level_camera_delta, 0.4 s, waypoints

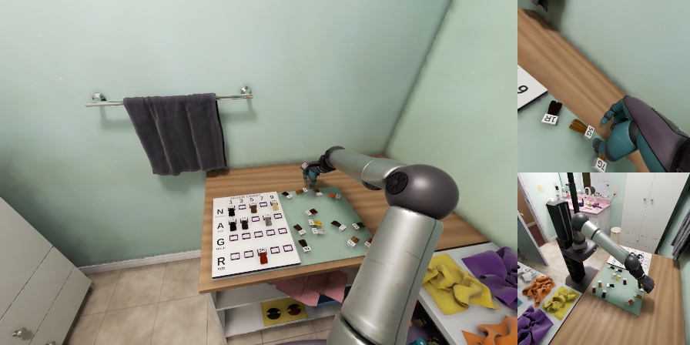R 221 580 682, 0 100 0, -27 0 96, 16, tips 15 25 124, 15 69 125, 6 43 74, -10 40 66, -21 39 59. Base. Camera 640, 0 61 79, 100 0 0

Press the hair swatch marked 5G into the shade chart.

R500507500500500500500t500500500i500500500m500500500r500500500l500500499
